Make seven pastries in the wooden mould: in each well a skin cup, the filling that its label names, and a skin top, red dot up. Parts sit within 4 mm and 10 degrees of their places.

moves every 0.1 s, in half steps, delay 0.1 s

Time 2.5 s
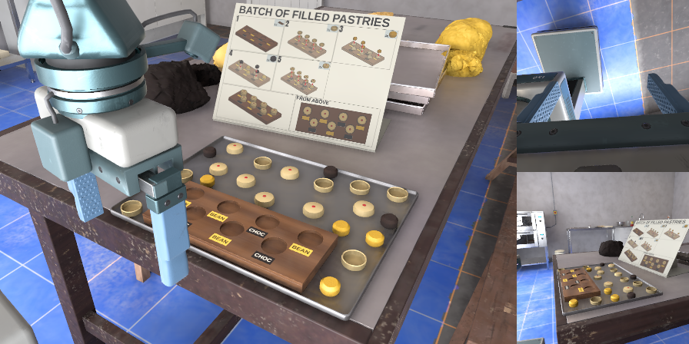C531 R472562321500600501574501433110e394463323

hold
B505500494
B516500479
B529499460
R504502502 B536498448
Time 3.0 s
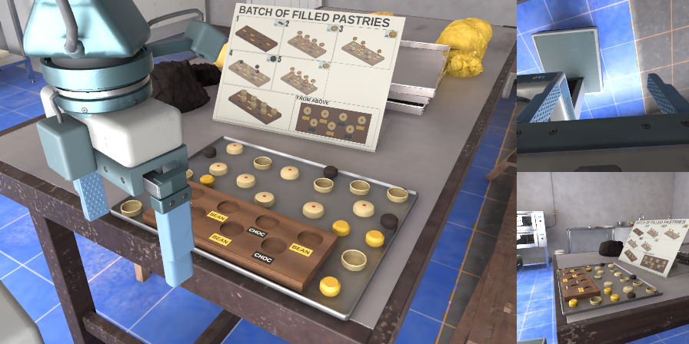C531 R474562320500600501572501431110e396463324

B534498451
B523499469
hold
R496498499
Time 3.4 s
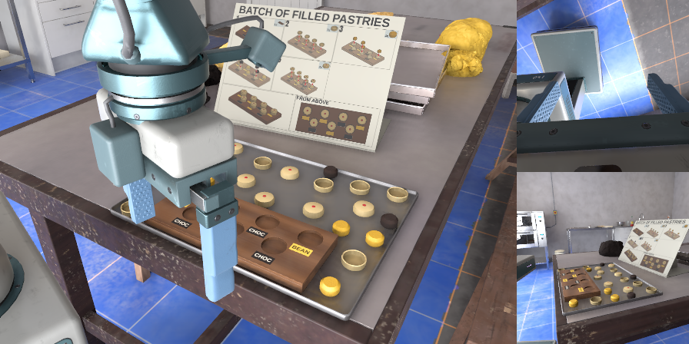C531 R483562319500600501563501422110e406463332

hold
hold
hold
hold
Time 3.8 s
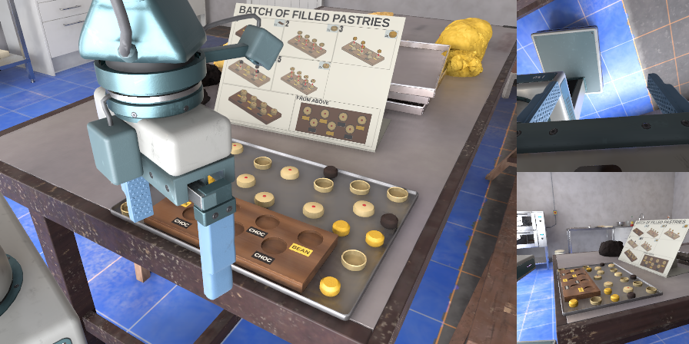C531 R482562319500600501564501423110e405463332

R523504525500506500460
R548510550500514500460
R566520571500520500460
R569530575500524500465
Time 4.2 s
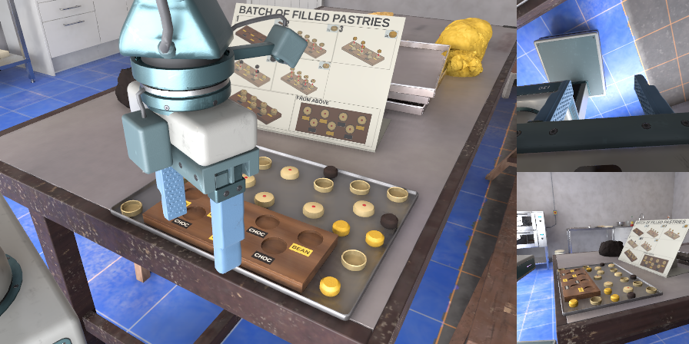C531 R488563325500600501559501419068e410463335

R571538577500526500500
R571546577500526500500
R568550574501524498500
R566554571501524498500
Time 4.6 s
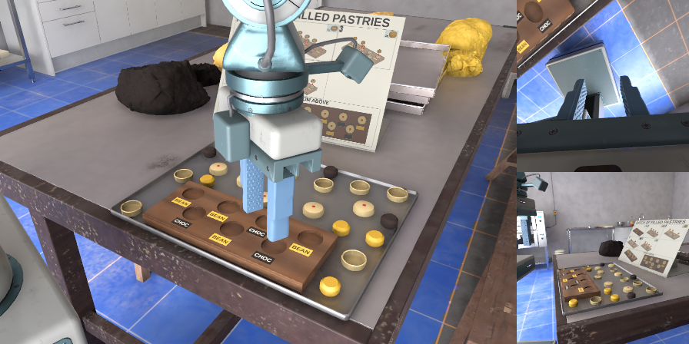C531 R503571340499600500543501410042e427465345

R565558569501524498500
R563562568500526500500
R562564566501526498500
R562566566501524498500
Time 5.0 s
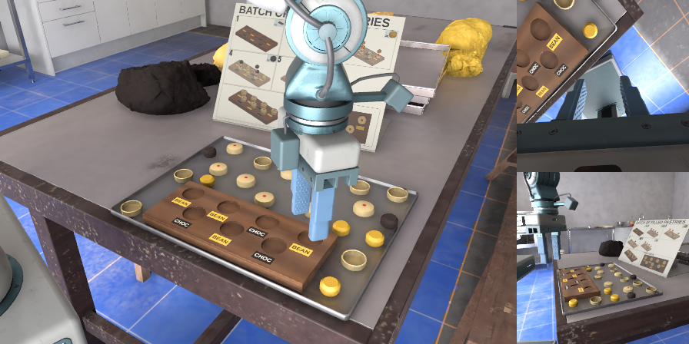C531 R516583354499600500527500404042e444471356

R561570563501524498500
R557574562500524500500
R554576559500526500500
R551576555501524498500
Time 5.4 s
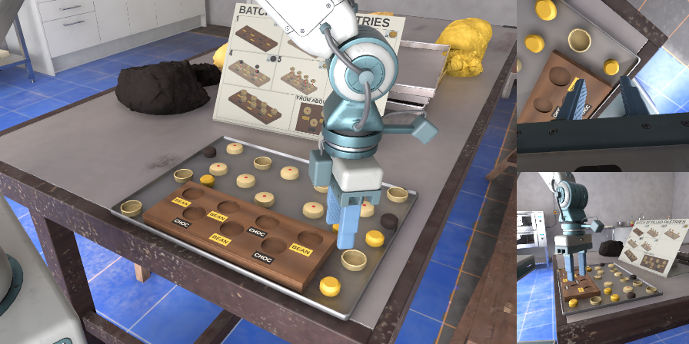C531 R528598366499600500510500400042e459482368

R540568543501522498500
R530556529501518498500
R516530514
R506510506500504500500
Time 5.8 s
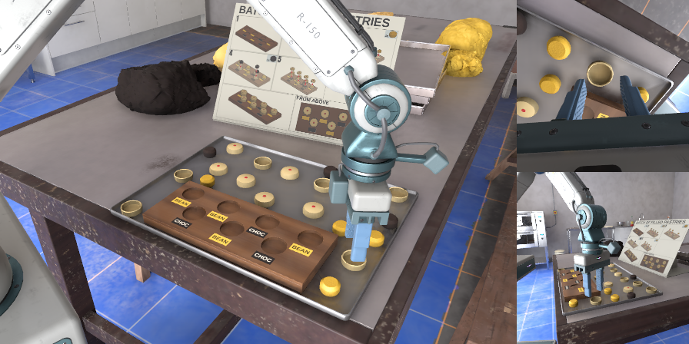C531 R536611374500600500495500400042e469494376

hold
hold
hold
R498514499
R498526499
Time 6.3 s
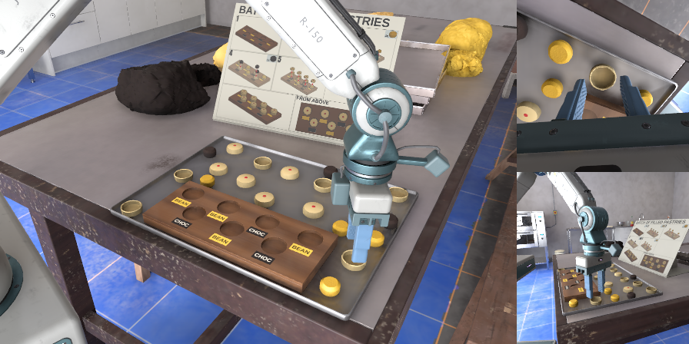C531 R537611375499600500495500400042e470495376

R500532500
R500524500
R500514500
hold
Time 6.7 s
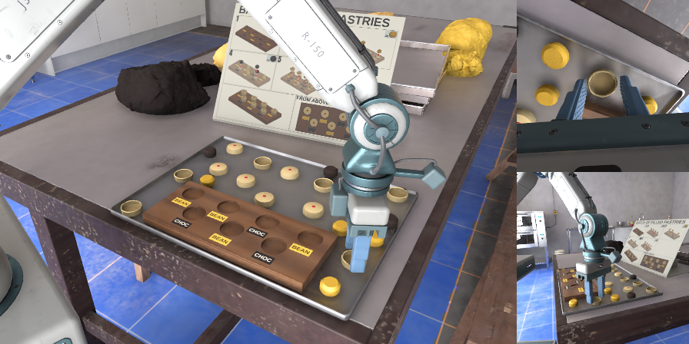C531 R537616375499600500495500400042e472498377

hold
R500500500500500500497
R500500500500500500496
hold
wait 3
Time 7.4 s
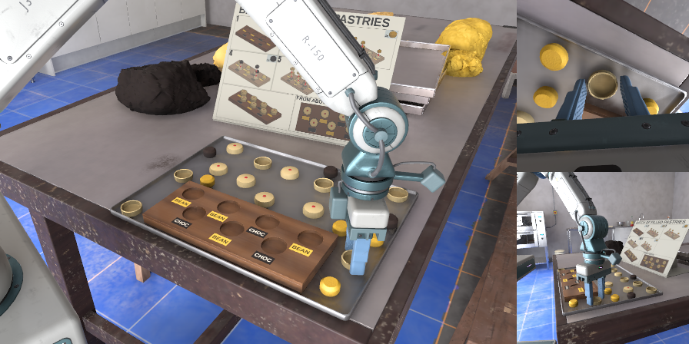C531 R536617375499600500495500400042e473498377

R500500500500500500497
hold
hold
hold
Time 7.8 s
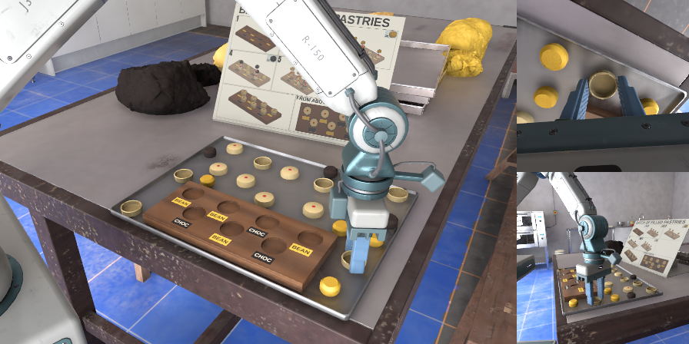C531 R536617375499600500495500400036e473498377

R500484500e490492503
R497468503e482482502
R483454511502498501500e468470500
R466452520502496501500
R445462530500492500500
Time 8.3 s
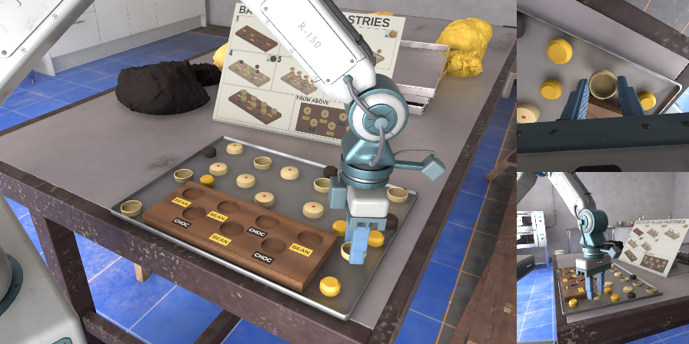C531 R535612376499600500495500400035e470495377

R434478539500492500500
R439500536500492500500
R453512526500494500500
R474512514
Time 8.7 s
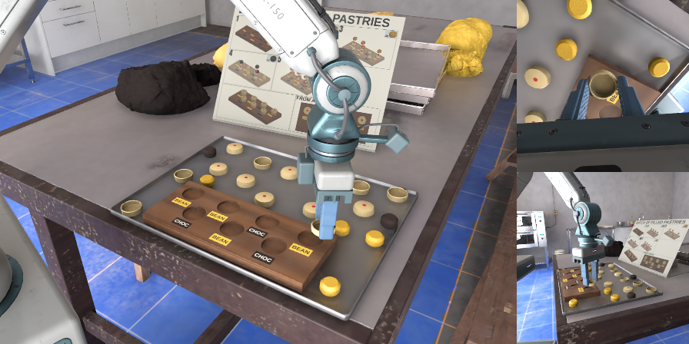C531 R524607382500600501500501400035e460488379

hold
hold
hold
R501512498
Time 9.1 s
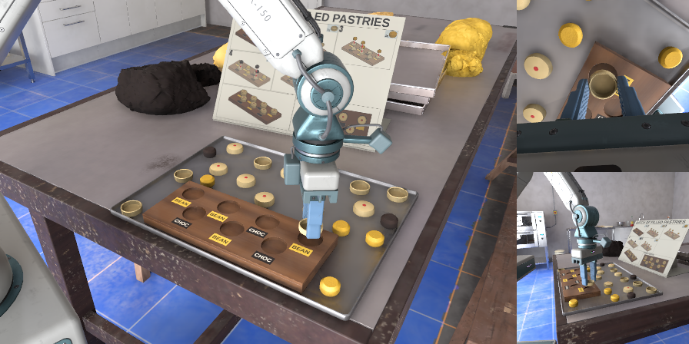C531 R521608384500600500502500400035e459488379

R501524498
R500526500
R499518502
R500510500
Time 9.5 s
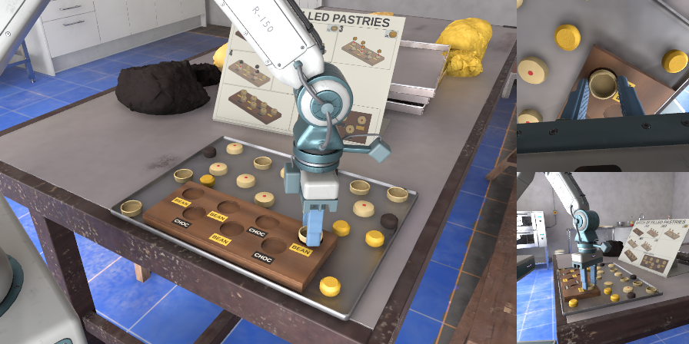C531 R521612384499600500502500400035e461489380

R500506500500500500507
hold
hold
hold
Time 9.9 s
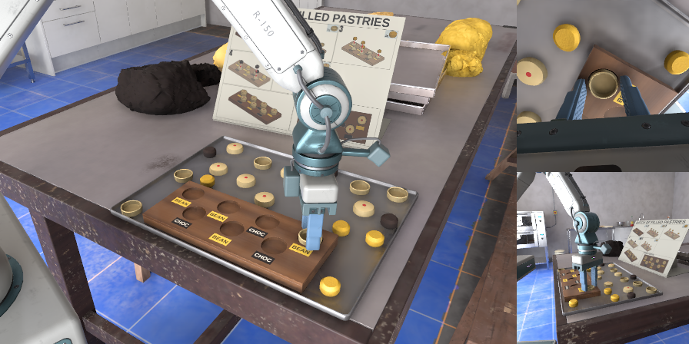C531 R521613384499600500502500400042e462490380

R501498498
R501484498
R503472503
R517470529500498500500
R537480557500494500500
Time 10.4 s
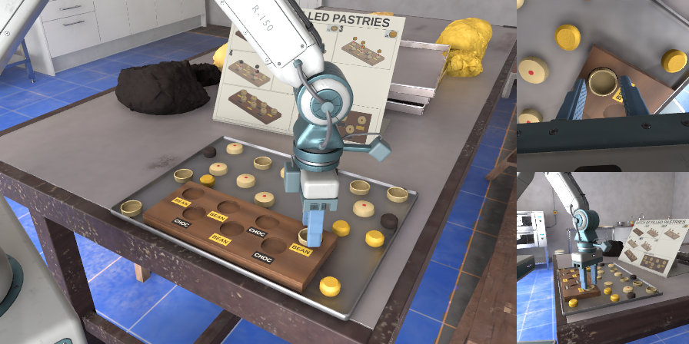C531 R521611384500600500502500400042e460489380

R554490582500492500500
R562496591500492500500
R562500595500492500500
R562504595500492500500
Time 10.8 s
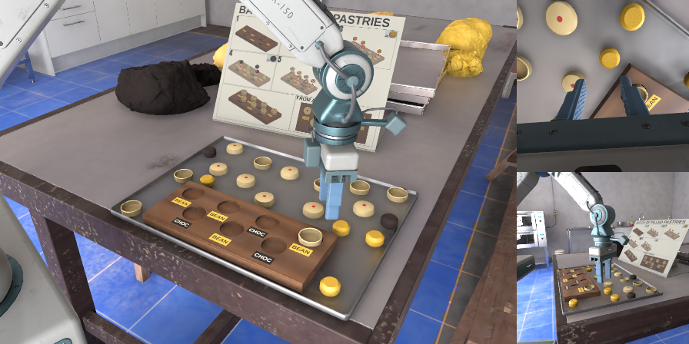C531 R531607398499600500506500400042e463495386

R562508595500492500500
R562510591500492500500
R554514578502492501500
R541514559503494499500
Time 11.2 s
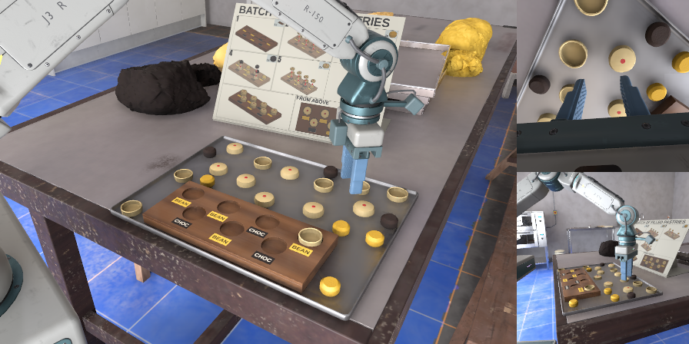C531 R544609417499600499512500401042e470509393

R522510533503496499500
hold
hold
hold
